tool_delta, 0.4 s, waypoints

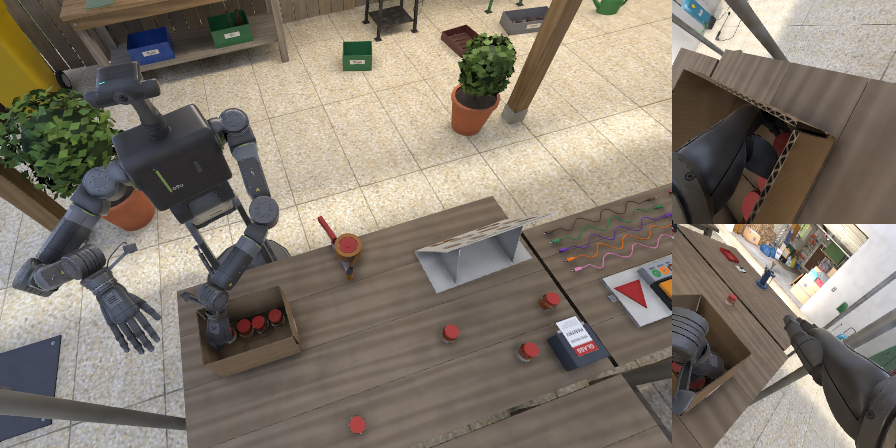R -561 917 285, 16 97 -18, 63 -24 -74, 30, tips 55 104 74, 27 145 96, 5 153 102, -17 142 101, -40 124 85. L -452 1208 335, 5 97 24, 22 -24 95, 39, tips 15 -20 124, 24 -73 125, 6 -75 125, -10 -43 56, -22 -42 51. Base. Camera 1281, -4 84 54, 100 5 0

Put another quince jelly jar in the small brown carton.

R500500500500500500501t499500500i500500500m500500500r500503496l500501499 L499501500500500500485t501481495i499509498m501510497r500500500l501500500 B500500500
